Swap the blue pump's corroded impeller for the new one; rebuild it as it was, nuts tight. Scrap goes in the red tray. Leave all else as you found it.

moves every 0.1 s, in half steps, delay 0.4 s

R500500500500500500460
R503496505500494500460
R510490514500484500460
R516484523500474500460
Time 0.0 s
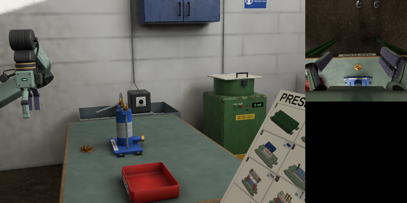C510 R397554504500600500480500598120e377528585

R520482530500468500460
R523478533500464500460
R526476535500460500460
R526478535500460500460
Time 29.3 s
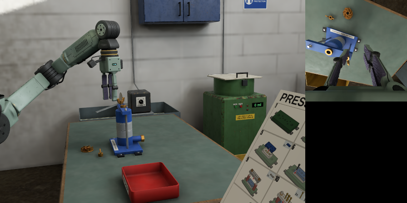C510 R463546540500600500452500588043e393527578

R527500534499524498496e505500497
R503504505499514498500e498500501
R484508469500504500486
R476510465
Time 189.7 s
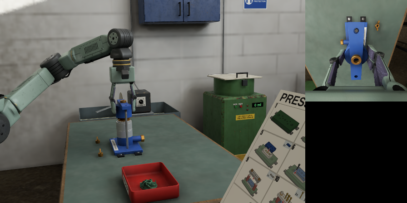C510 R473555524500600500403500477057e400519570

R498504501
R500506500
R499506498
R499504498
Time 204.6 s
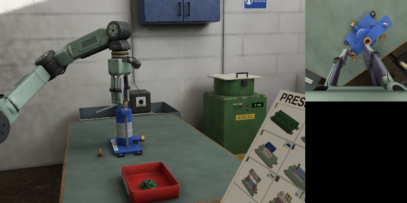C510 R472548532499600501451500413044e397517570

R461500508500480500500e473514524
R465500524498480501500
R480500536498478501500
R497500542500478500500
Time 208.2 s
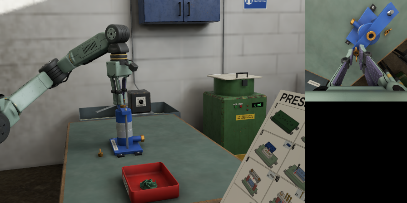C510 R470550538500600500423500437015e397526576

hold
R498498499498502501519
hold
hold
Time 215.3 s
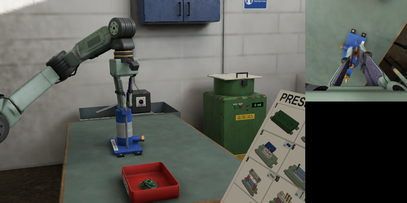C510 R477547510500600501416500447015e410517561

hold
R500500500
hold
hold
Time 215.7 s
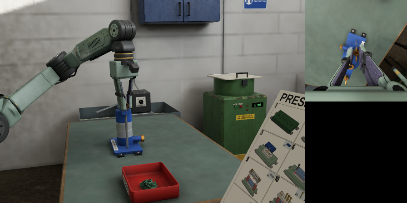C510 R477548510500600501415500447015e410518562

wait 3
R500502500498544501500
R500502500498590499500
R500502500499610498500
R500502500500614500500
R500504500500614500500e516528504
R500502500500606500500e504506501
R500500500500566500500
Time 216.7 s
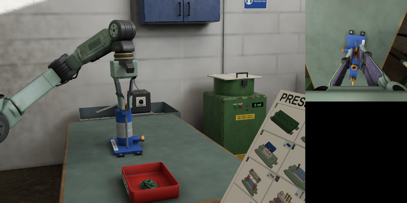C510 R477548510500600500401500485015e413523563

R500496500
hold
hold
R500498500500500500511
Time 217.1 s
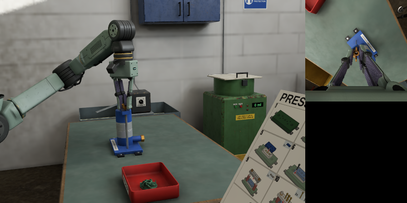C510 R477548510500600500419501558015e415526563

R499500502500500500529
R497492503
R492486502500498500500
R477488491500490500500
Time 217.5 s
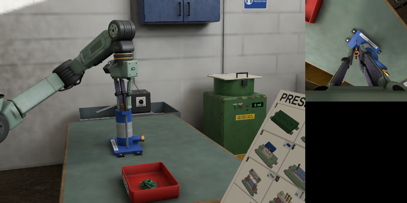C510 R477548510500600500421501562015e415526563

R462496481500478500500
R455500487500474500500
R455500501501474502500
R466502519501474502500
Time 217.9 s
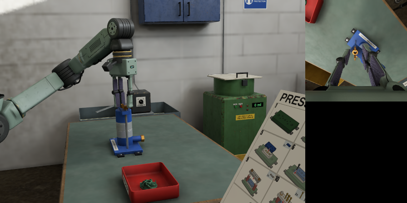C510 R475546510500600499420501559043e413525564

R477502531500474500500
R492500539498474501500
R508500539499474502500
R526500530501472502500
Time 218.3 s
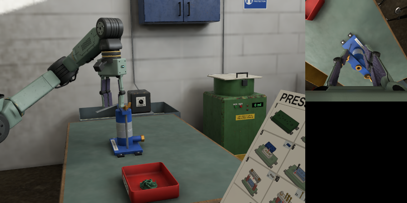C510 R466547509500600500410500543044e407523568

R538500517500472500500
R543500497500474500500
R540502479502474499500
R531502461501474498500e521478468
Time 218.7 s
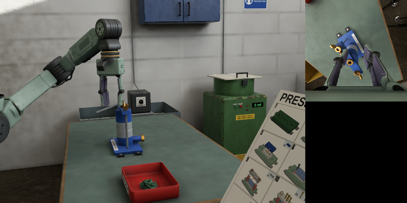C510 R467547517500600499403500524044e403522570

R517500452499474498500
R499498449500474500500
R486500448499474498500
R471502460499474498500e498496499
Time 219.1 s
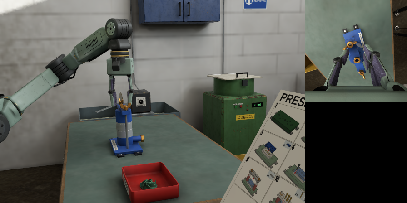C510 R475547513500600500400500504043e408519564

R461500479500474500500e497510511
R460500498498474501500e485508521
R462500514498474501500e471500524
R473500530500474500500
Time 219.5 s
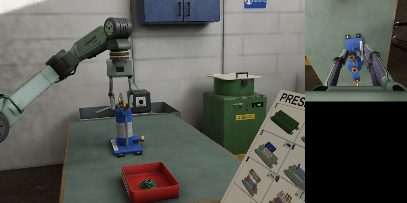C510 R472547503501600500401501484044e409516561

R487500538501474502500
R504500540501472502500
R522500536500474500500
R539500521500474500500e517508494
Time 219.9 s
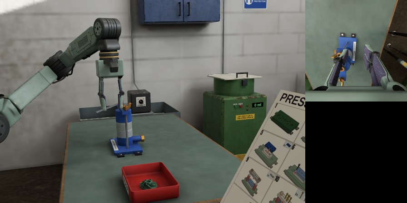C510 R465547505501600500406501465044e404517565

R547502504500474500500e539516484
R545502484500474500500e541508475
R539500469500474500500
R530500457502474499500
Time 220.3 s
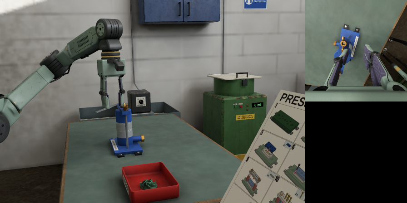C510 R469547512500600500415500447043e403517566

R516500450501474498500
R496500453499474498500e516500483
R480500462499474498500e514512496
R469500475500474500500
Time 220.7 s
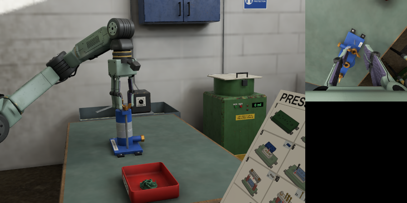C510 R477547507499600500427499431044e411517560

R462500489498474501500
R461500510498474501500
R468500527500474500500e477508529
R483500538501474502500e489522528
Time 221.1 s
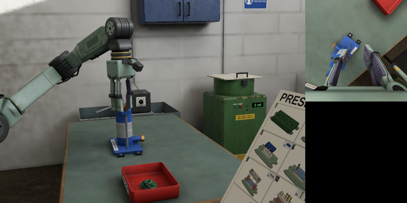C510 R474547499500600500442500418044e413517558

R500502541499474502500e493518520
R520502538500474500500e496506507
R535502530500472500500
R547500515500472500500
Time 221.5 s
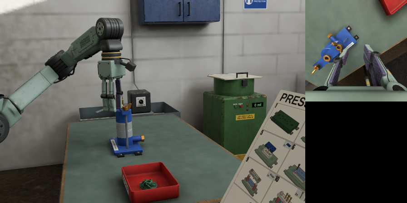C510 R468547503501600500459500409044e408518563

R553500499500474500500
R549500483502474499500
R539500469502474499500
R522500459499474498500
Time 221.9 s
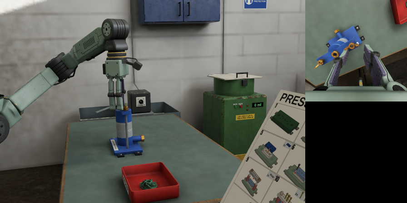C510 R474547509500600499478499402043e409518563

R505500455499476498500e520500480
R486500462499476498500e515510494
R474502470500474500500e501504504
R462502489500472500500e483494515
